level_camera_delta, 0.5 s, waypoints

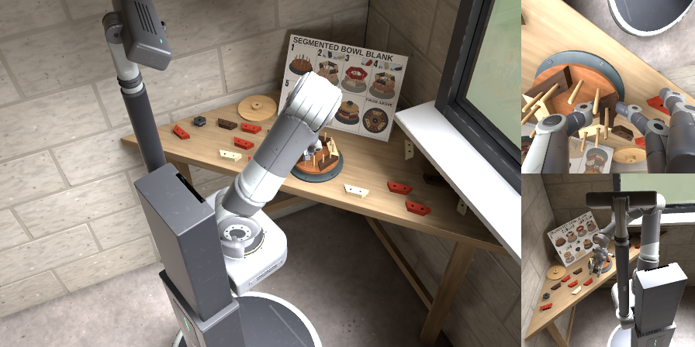R 54 1291 1222, -4 97 24, -99 -1 -11, 23, tips 0 -25 175, 30 94 176, 0 21 178, -30 95 176. Base. Camera 1355, -4 75 66, 100 6 0

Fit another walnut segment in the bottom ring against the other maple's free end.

R494462502500505500510t500495500i500505497m500506500r500505498 B500500500
